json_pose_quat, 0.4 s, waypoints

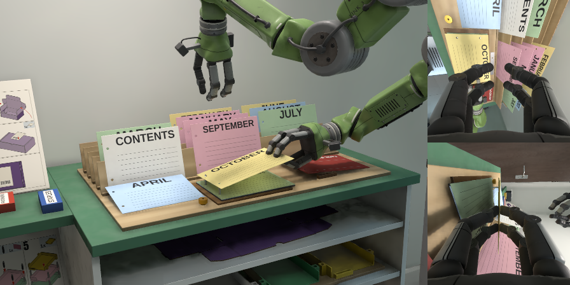R 391 146 898, 2 98 -19, 1 19 98, 0, tips 19 -3 145, 18 7 145, -18 5 146, -18 -5 146. L 439 288 1067, 33 -12 -94, 95 5 32, 18, tips 19 17 147, 18 -17 146, -18 -17 146, -18 17 146. Base. Camera -649 799 1257, 88 -41 -25, -43 -90 -3
{"right": {"position": [0.391, 0.146, 0.898], "rotation": [0.006, 0.008, 0.773, 0.635], "gripper": 0.000, "thumb": [0.019, -0.003, 0.145], "index": [0.018, 0.007, 0.145], "middle": [-0.018, 0.005, 0.146], "ring": [-0.018, -0.005, 0.146]}, "left": {"position": [0.439, 0.288, 1.067], "rotation": [0.163, 0.686, 0.705, 0.070], "gripper": 0.018, "thumb": [0.019, 0.017, 0.147], "index": [0.018, -0.017, 0.146], "middle": [-0.018, -0.017, 0.146], "ring": [-0.018, 0.017, 0.146]}, "base": [0.000, 0.000, 0.000]}

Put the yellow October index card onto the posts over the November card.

{"right": {"position": [0.391, 0.146, 0.895], "thumb": [0.019, 0.026, 0.124], "index": [0.018, -0.035, 0.111], "middle": [-0.018, -0.039, 0.110], "ring": [-0.018, 0.037, 0.111]}, "left": {"index": [0.018, -0.016, 0.147], "middle": [-0.018, -0.016, 0.147], "ring": [-0.018, 0.016, 0.146]}}
